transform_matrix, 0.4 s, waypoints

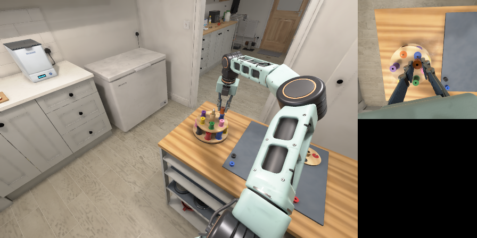R 624 -293 1060, 12 -10 -99, -61 -79 1, 25. Base. Camera 2 114 1583, 73 -18 -65, -24 -97 0
matrix: 0.783 -0.610 0.122 0.624 -0.601 -0.792 -0.104 -0.293 0.160 0.008 -0.987 1.060; gripper: 0.025
base: 0.000 0.000 0.000

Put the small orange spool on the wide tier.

matrix: 0.783 -0.609 0.129 0.684 -0.600 -0.793 -0.105 -0.271 0.166 0.005 -0.986 1.049; gripper: 0.021
